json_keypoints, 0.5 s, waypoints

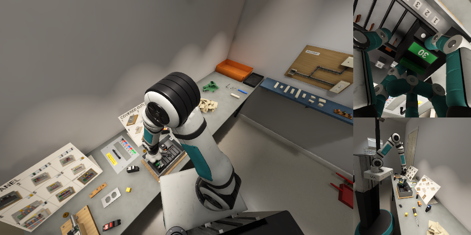R 331 240 113, 0 3 -100, -24 97 3, 48, tips 0 -61 147, 43 -14 148, -12 -17 93, -9 11 149, -14 -5 149. Base. Camera 16 171 920, 62 -15 -77, -23 -97 0
{"arm": {"points": [330.2, 237.1, 232.6, 338.9, 207.3, 111.7, 322.3, 273.3, 113.5], "thumb": [0.0, -61.1, 146.6], "index": [42.6, -14.2, 147.9], "middle": [-12.0, -16.6, 93.4], "ring": [-9.0, 11.3, 149.3], "little": [-14.0, -4.6, 149.0]}, "base": [0.0, 0.0, 0.000]}

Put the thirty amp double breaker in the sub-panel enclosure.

{"arm": {"points": [329.6, 236.4, 234.4, 339.0, 205.3, 113.5, 321.6, 274.7, 115.5], "thumb": [0.0, -61.4, 146.5], "index": [53.5, -17.8, 148.0], "middle": [-12.3, -16.9, 93.8], "ring": [-12.1, 15.4, 149.4], "little": [-19.2, -6.4, 149.0]}, "base": [-0.1, 0.0, 0.000]}
